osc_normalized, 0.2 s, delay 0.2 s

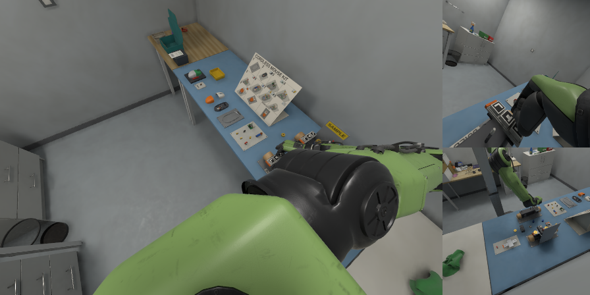R 227 -471 137, 25 22 -94, 87 37 32, 0, tips 21 45 80, 17 48 124, 6 43 75, -10 40 66. Base. Camera 105 -36 839, 40 -26 -88, -54 -84 0

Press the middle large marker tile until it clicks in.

[-0.001, 0.000, -0.003, 0.000, 0.000, 0.000, 1.00, 0.000, 0.000, 0.000, 0.000, 0.000, 0.000, 0.000, 0.000, 0.000, 0.000, 0.000, 0.000, 0.000, 0.000, 0.000]
